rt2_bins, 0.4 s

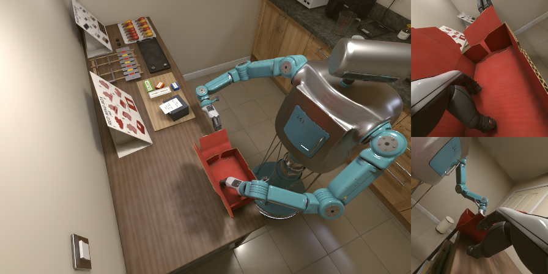R 410 -293 952, 9 61 -79, 12 78 61, 50, tips 16 22 126, 21 82 127, 4 92 126. L 507 21 897, 1 -1 -100, -44 90 -1, 71, tips 15 -4 124, 21 -89 125, 4 -90 125. Base. Camera 790 285 1897, -26 -49 -83, -88 48 -1

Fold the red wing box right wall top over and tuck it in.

0 155 166 154 129 128 142 87 127 112 127 128 135 126 127 124 128 128 128 128 128 128 128 107 128 128 128 128 128 128 128 129 128 128 128 128
